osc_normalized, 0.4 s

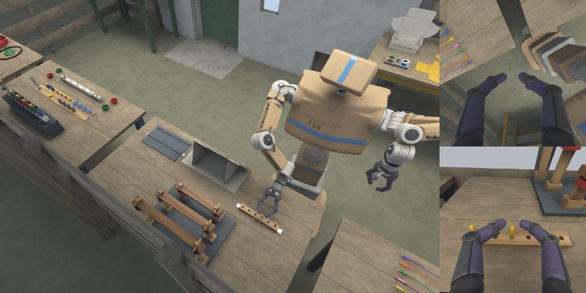R 521 -148 932, 90 -13 -42, -15 -99 -2, 24, tips 0 -20 146, 0 20 147. L 307 263 1203, 2 4 -100, -53 -85 -5, 20, tips 0 19 146, 0 -18 147. Base. Camera 1079 -74 2200, -54 -30 -79, -45 89 -4

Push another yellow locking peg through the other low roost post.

[-0.002, 0.005, -0.106, 0.000, 0.000, 0.000, 0.65, 0.000, 0.000, 0.000, 0.000, 0.000, 0.000, 0.000, 0.000, 0.000, 0.000, 0.000, 0.000, 0.67, 0.000, 0.000, 0.000, 0.000, 0.000, 0.000, 0.000, 0.000, 0.000]
